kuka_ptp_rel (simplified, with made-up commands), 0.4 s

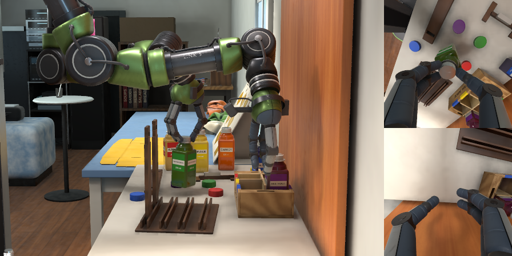R joints -2 19 80 -35 -92 -103, 594 -258 161, -1 7 -100, -19 98 7, 32, tips 0 -25 145, 12 24 147, -12 24 146. L joints -26 -9 113 -28 -82 -128, 421 103 158, -6 -3 -100, 89 46 -7, 23, tips 0 21 145, 12 -19 147, -12 -19 147. Torso joints 771. Base. Camera 475 -1487 425, -2 99 -15, 100 2 0

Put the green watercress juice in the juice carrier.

R: GRIP(31.4)
L: PTP_REL {A1 3.15, A2 14.61, A3 -9.06, A4 -2.03, A5 -8.03, A6 3.48}
L: GRIP(7.8)
L: SET_thumb({thumb_x 0.0, thumb_y -3.5, thumb_z -1.2})
L: SET_index({index_x 0.0, index_y 3.8, index_z -1.0})
L: SET_middle({middle_x 0.0, middle_y 3.3, middle_z -0.9})
